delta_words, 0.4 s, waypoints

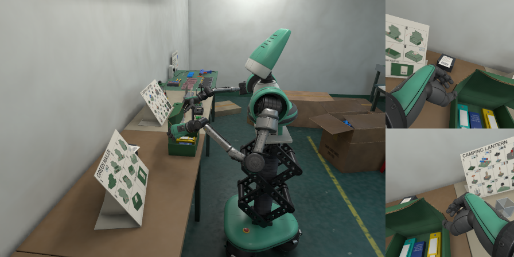R -62 637 1704, -40 61 -68, -86 0 51, 18, tips 18 30 124, 19 65 126, 4 62 125, -12 57 120, -28 62 110. L -106 636 1354, -23 62 75, 96 0 28, 18, tips 18 -31 124, 20 -67 127, 3 -61 125, -12 -59 121, -28 -61 110. Base. Camera 824, 0 41 91, 100 0 0

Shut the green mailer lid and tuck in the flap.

R left 49 up 3 away 7 ccw 17 open 39t497480501i501517499m500520500r499525501l501522499 L left 48 up 2 away 4 cw 17 open 38t497521500i501485498m500479501r500477501l500476500 B500500500
